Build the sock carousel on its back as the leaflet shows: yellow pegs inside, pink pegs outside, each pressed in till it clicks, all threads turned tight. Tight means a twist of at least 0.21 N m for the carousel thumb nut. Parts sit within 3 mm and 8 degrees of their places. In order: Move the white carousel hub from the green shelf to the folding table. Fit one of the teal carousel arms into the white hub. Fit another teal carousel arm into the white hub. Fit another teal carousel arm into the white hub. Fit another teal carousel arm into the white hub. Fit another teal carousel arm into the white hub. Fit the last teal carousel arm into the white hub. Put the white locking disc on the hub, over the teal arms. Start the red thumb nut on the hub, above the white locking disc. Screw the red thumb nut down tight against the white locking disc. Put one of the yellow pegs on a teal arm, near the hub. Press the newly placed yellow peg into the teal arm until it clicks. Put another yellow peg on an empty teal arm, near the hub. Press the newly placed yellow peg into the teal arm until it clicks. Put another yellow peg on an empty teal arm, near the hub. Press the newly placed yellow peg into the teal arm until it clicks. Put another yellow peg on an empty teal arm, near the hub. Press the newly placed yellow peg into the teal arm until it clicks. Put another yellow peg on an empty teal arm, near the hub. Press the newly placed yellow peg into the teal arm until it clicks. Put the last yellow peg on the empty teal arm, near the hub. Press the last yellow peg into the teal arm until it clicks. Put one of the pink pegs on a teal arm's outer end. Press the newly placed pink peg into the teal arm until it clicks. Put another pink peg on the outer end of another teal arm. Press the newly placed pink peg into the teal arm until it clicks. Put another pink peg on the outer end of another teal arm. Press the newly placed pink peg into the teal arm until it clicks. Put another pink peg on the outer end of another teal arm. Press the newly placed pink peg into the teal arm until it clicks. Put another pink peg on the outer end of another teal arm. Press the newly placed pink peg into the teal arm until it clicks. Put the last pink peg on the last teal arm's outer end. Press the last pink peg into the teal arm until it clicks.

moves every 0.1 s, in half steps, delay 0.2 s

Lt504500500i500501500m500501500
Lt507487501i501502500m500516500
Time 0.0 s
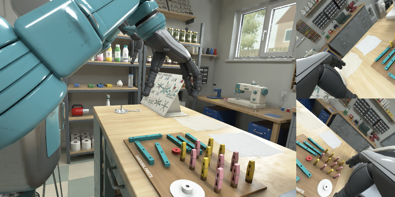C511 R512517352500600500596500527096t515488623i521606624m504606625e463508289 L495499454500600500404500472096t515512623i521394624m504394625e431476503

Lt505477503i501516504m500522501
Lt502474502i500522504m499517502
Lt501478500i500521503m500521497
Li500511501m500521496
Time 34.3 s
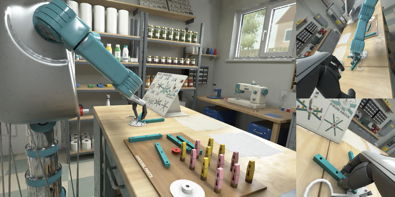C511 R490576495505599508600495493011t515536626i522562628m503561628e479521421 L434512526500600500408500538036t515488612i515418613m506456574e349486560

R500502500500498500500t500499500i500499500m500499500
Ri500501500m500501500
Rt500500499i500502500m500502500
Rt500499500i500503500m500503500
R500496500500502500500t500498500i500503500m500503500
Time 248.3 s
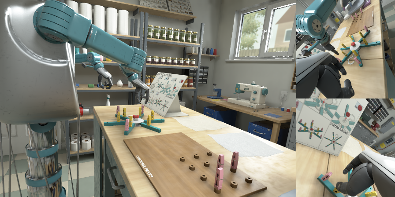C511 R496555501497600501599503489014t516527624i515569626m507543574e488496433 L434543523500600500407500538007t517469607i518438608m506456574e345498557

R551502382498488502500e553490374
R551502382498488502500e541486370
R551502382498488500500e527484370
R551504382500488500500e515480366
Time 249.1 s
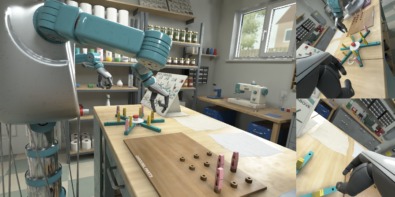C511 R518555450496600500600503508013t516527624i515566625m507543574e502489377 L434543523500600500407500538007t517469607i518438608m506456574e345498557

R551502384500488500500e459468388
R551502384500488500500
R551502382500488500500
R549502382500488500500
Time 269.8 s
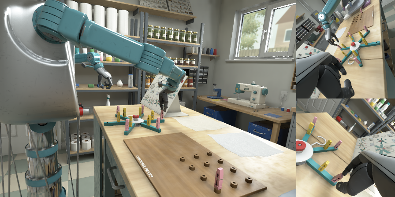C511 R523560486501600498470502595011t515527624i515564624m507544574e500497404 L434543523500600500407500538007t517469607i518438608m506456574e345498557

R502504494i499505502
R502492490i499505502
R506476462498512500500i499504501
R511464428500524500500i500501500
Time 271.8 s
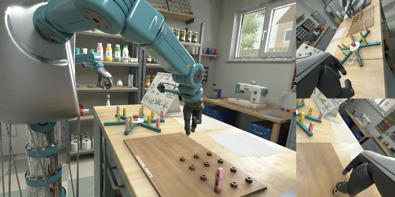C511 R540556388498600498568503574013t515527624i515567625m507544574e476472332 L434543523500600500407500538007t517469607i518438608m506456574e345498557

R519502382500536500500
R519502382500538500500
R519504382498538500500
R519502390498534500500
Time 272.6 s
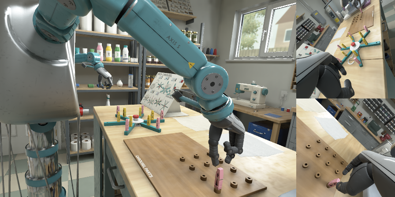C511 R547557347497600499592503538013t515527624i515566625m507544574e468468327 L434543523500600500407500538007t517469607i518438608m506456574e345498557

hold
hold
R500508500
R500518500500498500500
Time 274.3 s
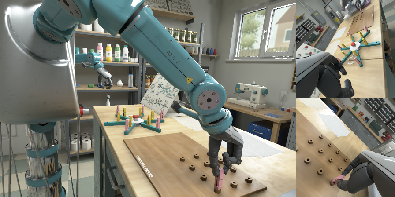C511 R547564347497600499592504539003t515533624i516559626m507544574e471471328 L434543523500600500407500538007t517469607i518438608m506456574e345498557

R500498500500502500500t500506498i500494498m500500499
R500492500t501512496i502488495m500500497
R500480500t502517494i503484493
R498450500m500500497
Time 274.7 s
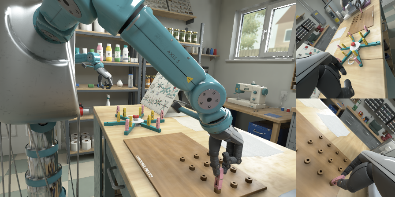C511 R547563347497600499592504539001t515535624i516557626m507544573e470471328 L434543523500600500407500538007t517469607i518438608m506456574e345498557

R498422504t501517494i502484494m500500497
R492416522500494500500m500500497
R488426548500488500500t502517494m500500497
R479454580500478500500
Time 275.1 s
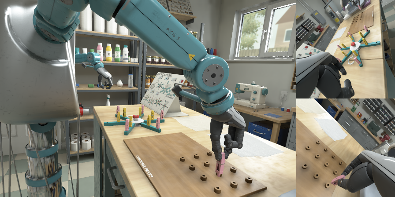C511 R546549349497600498592503540000t515535624i516557625m507544569e465465325 L434543523500600500407500538007t517469607i518438608m506456574e345498557

R471482606502472500500m500500497
R469496618502470498500
R467500620502468498500e518516508
R465500620502468500500m500500497
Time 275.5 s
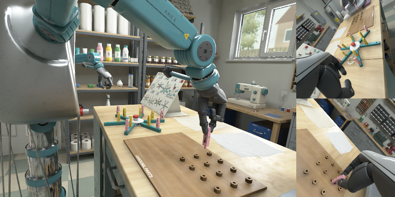C511 R540543370498600498583503556000t515536624i516557625m507544566e465463326 L434543523500600500407500538007t517469607i518438608m506456574e345498557

R465500618502468500500
R463500616502468500500
R457500616502468500500
R449500612502468500500
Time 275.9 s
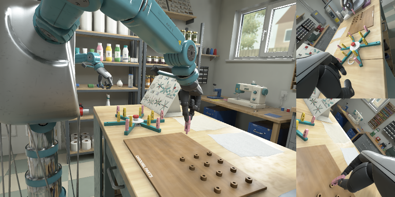C511 R532542395499600499567502575000t515536624i516557625m507544564e472468329 L434543523500600500407500538007t517469607i518438608m506456574e345499557

R443500608502468498500
R435500602502466498500
R425500599502466500500
R417500591504466500500
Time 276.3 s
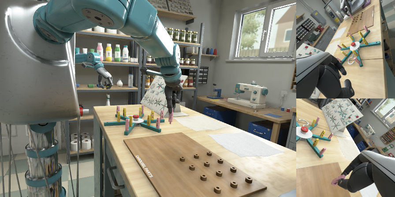C511 R520543419501600499546500589000t515536624i516557625m507544563e480474335 L434543523500600500407500538007t517469607i518438608m506456574e345499557

R411500585504466500500
R405500577502468500500
R399500571502468502500e532528544
R394500565502468502500
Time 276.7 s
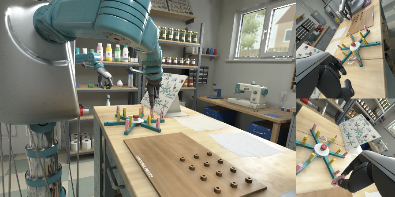C511 R501543437501600501523499597000t515536624i516557625m507544563e487482343 L434543523500600500407500538007t517469607i518438608m506456574e345499557

R394500561502468500500
R392502557502470500500
R390500557502470500500
R392500559502470502500
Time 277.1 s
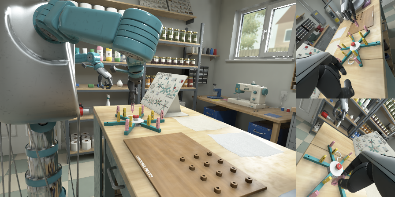C511 R478543451500600502500498600000t515536624i516557625m507544563e493490355 L434543523500600500407500538007t517469607i518438608m506456574e345498557

R396502557502470502500e525542596
R410516547502474500500e513542588
R430532537500480500500
R460546520
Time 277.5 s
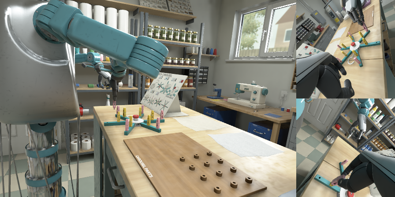C511 R456544462500600504478496598000t515536624i516557625m507544563e498500374 L434543523500600500407500538007t517469607i518438608m506456574e345498557

R486552506502496500500
R498556500502498500500
R500554498
R500534500
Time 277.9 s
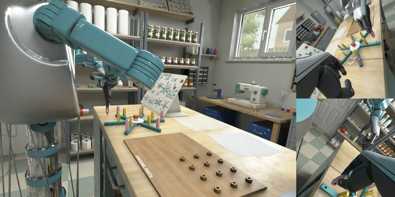C511 R450555465499600504473496596000t515536624i516557625m507544563e495507378 L434543523500600500407500538007t517469607i518438608m506456574e345498557

hold
hold
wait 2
R502506500500502502500
R502512500
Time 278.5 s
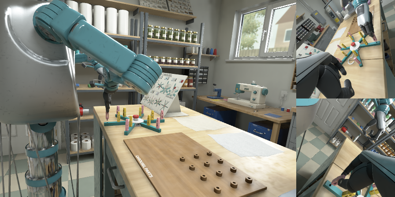C511 R450559465499600504473496596000t515536624i516557625m507544563e494509377 L434543523500600500407500538007t517469607i518438608m506456574e345498557

R502514500
R500512500
R498512500
R500512500500502500500
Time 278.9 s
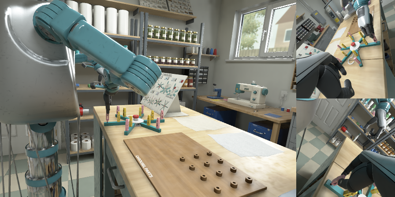C511 R451562465498600504474496597000t515536624i516557625m507544563e493510377 L434543523500600500407500538007t517469607i518438608m506456574e345498557

R500516498
R500516498
R500514498
R502512498t503515495m500501499
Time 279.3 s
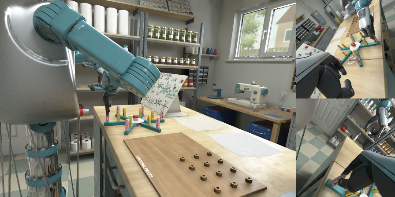C511 R450563465498600504475495597000t515536624i516557625m507544563e493511377 L434543523500600500407500538007t517469607i518438608m506456574e345498557

hold
R502510498498500500500
hold
Rt502512496i502487495
R502506498t501504499i501496499
R502504498498498500500t500499500i500501500
R502502498t500499500i500501500
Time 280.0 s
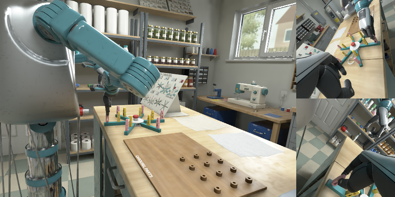C511 R450564465498600504475496597000t515536624i516557625m507545563e493511377 L434543523500600500407500538007t517469607i518438608m506456574e345498557

Rt500498500i500501500
Rt500498500i499502500
R500498500500502500500t500494500i499506500m500500502
R498484502492502498500t500493500i499507499
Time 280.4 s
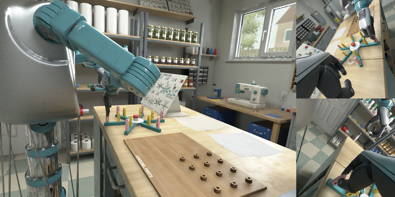C511 R451564465498600503474496596004t515534624i516559626m507545563e493511377 L434543523500600500407500538007t517469607i518438608m506456574e345498557

R496470500486500494500t501495500m500499507
R498468494490500496500t500498500i500503500m500497506
R502476486m499499507
R504488480m499500505
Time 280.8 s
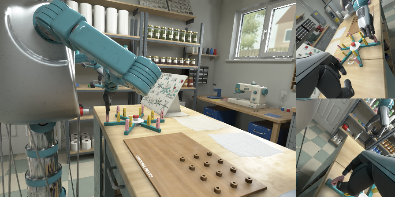C511 R450560465501600497474503597013t515527624i515566625m507544567e495509381 L434543523500600500407500538007t517469607i518438608m506456574e345498557

R504500480
R504508488i500499500m500500502
R502512496
R500514500m500500501
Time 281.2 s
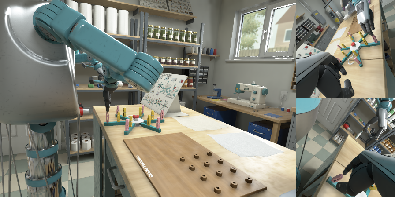C511 R451558461501600497475503597013t515527624i515567626m506543573e495508377 L434543523500600500407500538007t517469607i518438608m506456574e345498557

R500518500
R502522498
R502524496
R502518498i499503500
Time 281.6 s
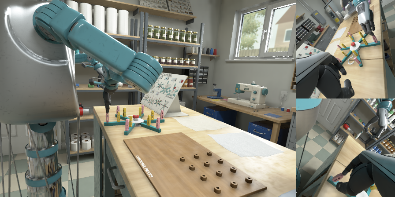C511 R451559461500600498474502597012t515527624i516564625m506543574e494508376 L434543523500600500407500538007t517469607i518438608m506456574e345498557

Ri499504501
Ri499505501
Ri499506502
R502514496
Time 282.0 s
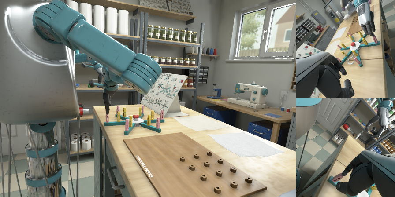C511 R451560461500600499474501597011t515527624i515563624m506543574e494509376 L434543523500600500407500538007t517469607i518438608m506456574e345498557

R502504496i499507502
R506490494
R526468482498504498500
R548450468500510498500i500500501
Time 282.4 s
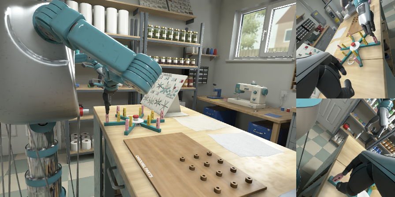C511 R451560461500600498475502597013t515527624i515567625m506543574e494508376 L434543523500600500407500538007t517469607i518438608m506456574e345498557

R568456451500514500500i500497499
R582470441500516502500
R590476439502516500500
R590478439502516500500i500499500
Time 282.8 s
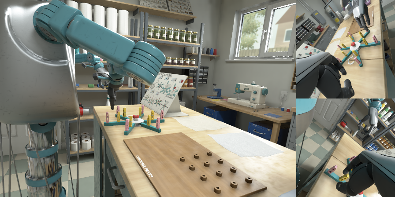C511 R463551453501600497482503598013t515527624i515568626m506543574e494496361 L434543523500600500407500538007t517469607i518438608m506456574e345498557

R590480437502516500500
R590480437502516500500
R590480437500518500500
R584480443502516500500
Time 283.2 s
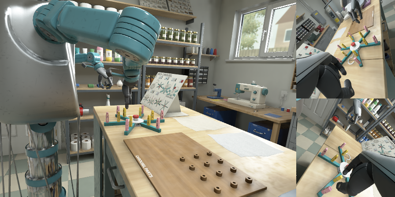C511 R482546439500600499494501600013t515527624i515567625m506543574e487483344 L434543523500600500407500538007t517469607i518438608m506456574e345498557

R552488466502510500500
R518496488
hold
hold
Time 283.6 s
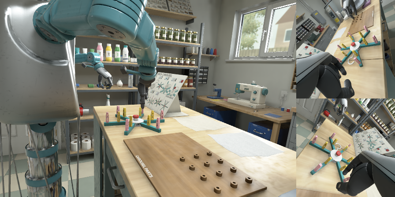C511 R496543430500600501504499600013t515527624i515567625m506543574e482477338 L434543523500600500407500538007t517469607i518438608m506456574e345498557

hold
hold
hold
hold
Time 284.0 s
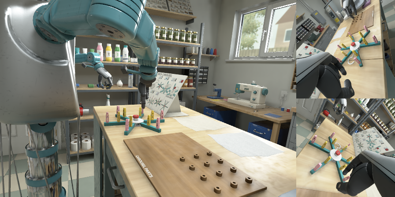C511 R496543430500600501504499600013t515527624i515567625m506543574e482477338 L434543523500600500407500538007t517469607i518438608m506456574e345498557

hold
hold
hold
hold
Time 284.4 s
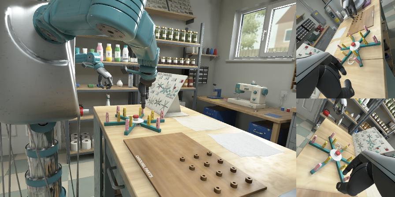C511 R496543430500600500504500600013t515527624i515567625m506543574e482477338 L434543523500600500407500538007t517469607i518438608m506456574e345498557

hold
hold
hold
hold
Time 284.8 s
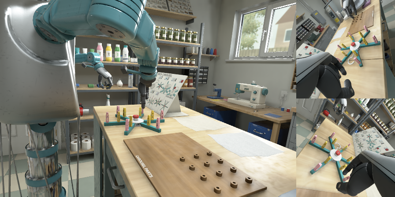C511 R496543430500600500504500600013t515527624i515567625m506543574e482477338 L434543523500600500407500538007t517469607i518438608m506456574e345498557

done
